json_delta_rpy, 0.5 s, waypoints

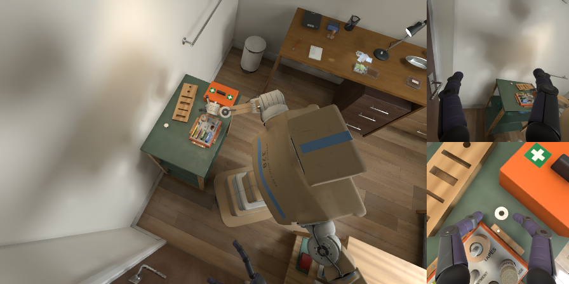R 237 -595 864, 5 -54 -84, -100 -7 -1, 55, tips 0 -36 146, 0 35 147. L 358 257 1345, 66 -75 -7, -68 -63 37, 126, tips 0 75 146, 0 -74 147. Base. Camera 386 102 2075, -11 -34 -94, -98 21 4

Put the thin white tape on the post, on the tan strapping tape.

{"right": {"position": {"x": -7.0, "y": -12.2, "z": -16.0}, "rotation": {"roll": 0.5, "pitch": 0.4, "yaw": -9.9}, "thumb": {"thumb_x": 0.0, "thumb_y": -0.3, "thumb_z": 0.0}, "index": {"index_x": 0.0, "index_y": 0.3, "index_z": 0.1}}, "left": {"position": {"x": 0.3, "y": -0.2, "z": 0.0}}, "base": {"forward": 0.4, "left": 0.6, "turn_left": 0.0}}
